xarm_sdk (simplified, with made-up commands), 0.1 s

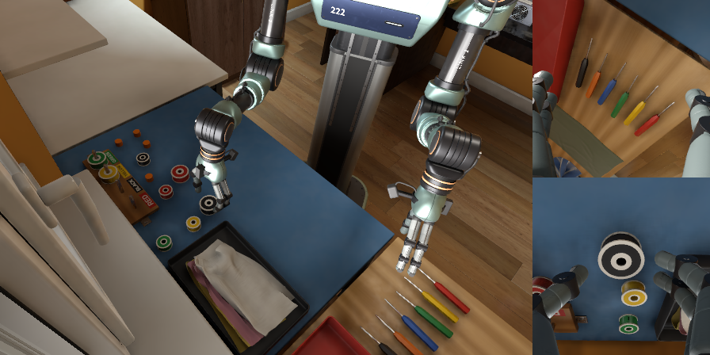R 513 -257 49, 16 -6 -99, 36 93 0, 66, tips 0 -42 145, 12 41 146, -12 41 146. L 534 236 165, 40 0 -92, -92 0 -40, 126, tips 0 75 145, 12 -74 147, -12 -74 147. Base. Camera 1006 56 837, -61 -19 -77, -36 93 5
right.set_servo_cartesian([513.1, -256.9, 48.6, -179.9, 9.7, 158.9])
right.set_gripper_position(444)
right.move_thumb(0.0, -42.2, 145.1)
right.move_index(11.5, 40.6, 146.2)
right.move_middle(-11.5, 40.8, 146.4)
left.set_servo_cartesian([533.8, 235.7, 164.6, -156.2, -0.1, -90.0])
left.set_gripper_position(850)
left.move_thumb(0.0, 74.9, 145.4)
left.move_index(11.5, -74.1, 146.8)
left.move_middle(-11.5, -74.2, 146.8)
base.move(0.0, 0.0, 0.0)

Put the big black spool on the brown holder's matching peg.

right.set_servo_cartesian([512.1, -257.8, 35.6, -179.9, 9.8, 158.9])
right.set_gripper_position(446)
right.move_thumb(0.0, -42.5, 145.2)
right.move_index(11.5, 40.9, 146.2)
right.move_middle(-11.5, 41.1, 146.4)
left.set_servo_cartesian([533.8, 235.9, 164.6, -156.2, -0.1, -90.0])
left.move_thumb(0.0, 75.2, 145.5)
left.move_index(11.5, -73.4, 146.0)
left.move_middle(-11.5, -73.7, 146.7)
base.move(0.0, 0.1, 0.0)
